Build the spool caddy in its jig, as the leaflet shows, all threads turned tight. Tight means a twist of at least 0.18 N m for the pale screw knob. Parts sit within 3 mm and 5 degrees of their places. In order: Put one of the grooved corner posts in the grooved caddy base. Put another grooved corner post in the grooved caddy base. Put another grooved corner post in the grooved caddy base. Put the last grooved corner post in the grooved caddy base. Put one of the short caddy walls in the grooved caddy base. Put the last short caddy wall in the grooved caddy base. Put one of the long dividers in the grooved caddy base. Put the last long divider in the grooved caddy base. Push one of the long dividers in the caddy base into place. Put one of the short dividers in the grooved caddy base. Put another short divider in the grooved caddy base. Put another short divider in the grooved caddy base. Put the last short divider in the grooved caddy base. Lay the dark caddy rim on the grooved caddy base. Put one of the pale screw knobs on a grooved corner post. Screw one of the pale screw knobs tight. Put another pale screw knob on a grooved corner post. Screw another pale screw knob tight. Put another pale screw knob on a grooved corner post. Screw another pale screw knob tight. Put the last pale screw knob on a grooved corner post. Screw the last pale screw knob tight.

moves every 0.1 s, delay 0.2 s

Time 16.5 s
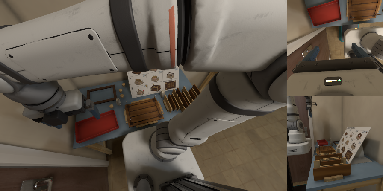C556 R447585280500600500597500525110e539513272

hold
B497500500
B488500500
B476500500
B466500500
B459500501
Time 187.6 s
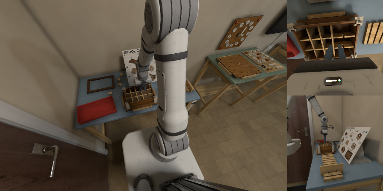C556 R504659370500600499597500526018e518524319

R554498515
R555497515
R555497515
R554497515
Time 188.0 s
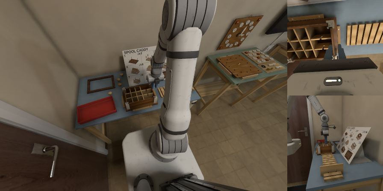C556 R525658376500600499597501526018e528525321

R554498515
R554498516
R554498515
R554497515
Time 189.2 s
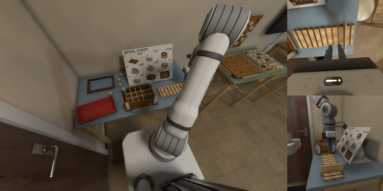C556 R591655394499600499597501525018e558537331

R510513503
R503516501
R500513500
R499508500
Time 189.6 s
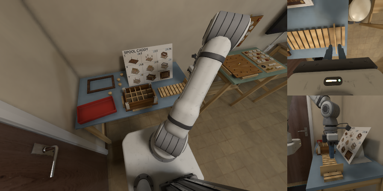C556 R596660395499600499597501525018e562541334

R500503500
R500501500
hold
hold
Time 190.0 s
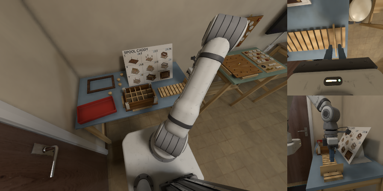C556 R596662395500600499597501525018e563542335

R500507500
R500515500
R500522500
R500523500
R500521499
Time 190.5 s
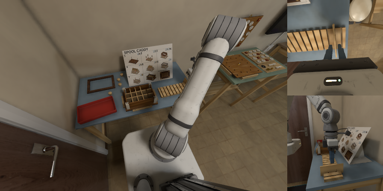C556 R596667395500600499597501525018e564545337

R500518499
R500510500
hold
hold
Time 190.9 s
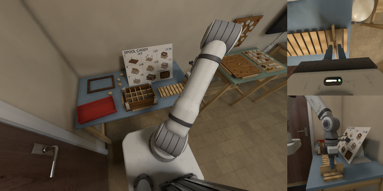C556 R596675395500600499597501525018e565548340

R500500500500500500482
hold
hold
hold
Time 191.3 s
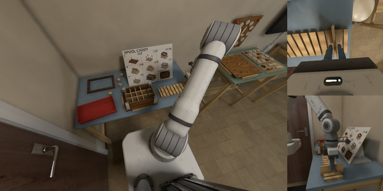C556 R596675395500600499597501525005e565548340

hold
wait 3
R500490500
R500481500
R499474499
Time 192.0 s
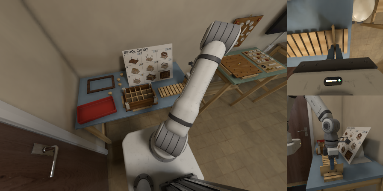C556 R596674395500600499597501525005e565548339

R497473498
R491478497
R482484495
R470490492
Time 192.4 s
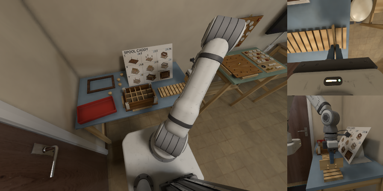C556 R593663395500600499597501525005e562542335

R460491489
R452490487
R448489485
R446489485
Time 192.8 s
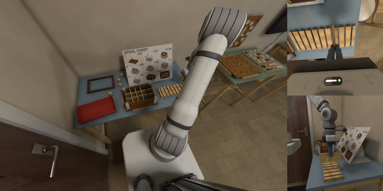C556 R580660391500600499597500525005e553535331

R447489485
R447489485
R447489484
R446489484
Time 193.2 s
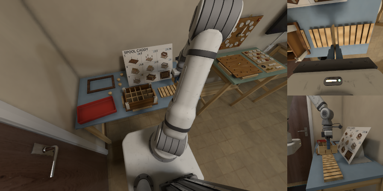C556 R558655385500600499597500525005e542528325

R446489485
R447489485500499500500
R447489485
R447489485
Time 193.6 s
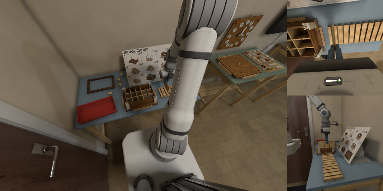C556 R534651378501600499597499526005e531523317

R447490486
R453491487
R460492489
R471498492
